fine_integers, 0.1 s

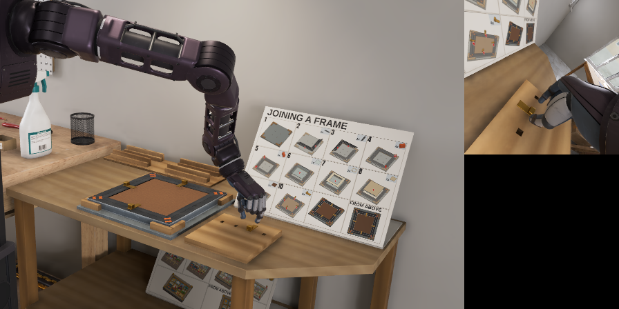R 314 -526 43, 0 0 -100, -26 -97 0, 15, tips 13 20 105, 13 59 106, 6 37 62, -9 34 55, -18 33 50. Base. Camera -907 -792 585, 92 24 -29, 27 -96 6
31412,-52566,4264,-31135,4119,1,1509,1317,2013,10495,1254,5902,10581,562,3663,6243,-865,3358,5526,-1822,3309,5010,0,0,0

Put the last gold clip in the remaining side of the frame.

31423,-52568,3604,-31151,4088,4,874,1217,2613,10495,1254,5202,10581,558,3670,6260,-870,3349,5522,-1799,3312,5019,6,9,1
